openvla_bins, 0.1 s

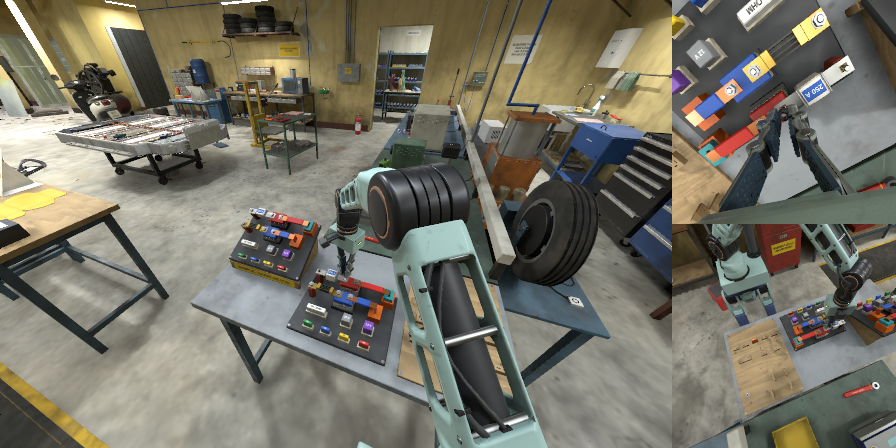R 33 160 776, -1 81 59, -75 -40 53, 12. Base. Camera 691, 0 -81 -59

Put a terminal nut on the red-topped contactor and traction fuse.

128 129 128 127 128 128 0 128 128 128
